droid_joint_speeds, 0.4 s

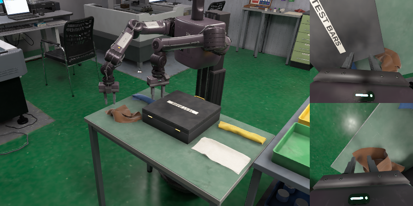R joints 98 -1 -125 49 -67 29 81, 615 -54 63, 0 0 -100, -89 46 0, 35. L joints 117 40 -116 118 -73 14 68, 419 153 141, 0 0 -100, 99 -14 0, 45. Torso joints 660. Base. Camera 1103 1218 797, -46 -74 -48, -85 53 1

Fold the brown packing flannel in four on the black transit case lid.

[-0.08, -0.10, -0.07, -0.22, 0.02, 0.08, -0.04, 0.68, 0.00, 0.00, 0.00, 0.00, 0.00, 0.00, 0.00, 0.59, 0.000, 0.000, 0.000, 0.000]
